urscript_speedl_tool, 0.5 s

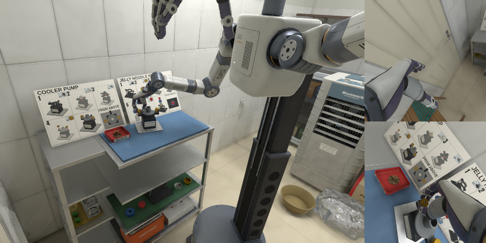R -214 538 1130, 0 100 1, -93 -1 36, 18, tips 18 32 124, 24 64 125, 6 65 125, -10 40 61, -21 40 55. L 24 30 376, 0 100 0, 98 0 22, 96, tips 15 12 123, 21 -106 124, 4 -106 125, -13 -107 122, -28 -104 102. Camera 676, 3 47 88, 100 -6 0

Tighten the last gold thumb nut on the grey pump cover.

speedl(in_tool([0.003, 0.003, 0.000, 0.00, 0.01, 0.63]), a=5) # right
rq_move(247) # right
set_thumb([0.004, 0.001, -0.001]) # right
set_index([0.000, 0.000, 0.000]) # right
set_middle([0.001, 0.000, 0.001]) # right
set_ring([0.000, 0.002, -0.008]) # right
set_little([-0.002, 0.001, -0.005]) # right
speedl(in_tool([0.000, 0.000, 0.000, 0.00, 0.00, 0.00]), a=5) # left
rq_move(0) # left
set_thumb([0.000, 0.000, 0.000]) # left
set_index([0.000, 0.000, 0.000]) # left
set_middle([0.000, 0.000, 0.000]) # left
set_ring([0.000, 0.000, 0.000]) # left
set_little([0.000, 0.000, 0.000]) # left
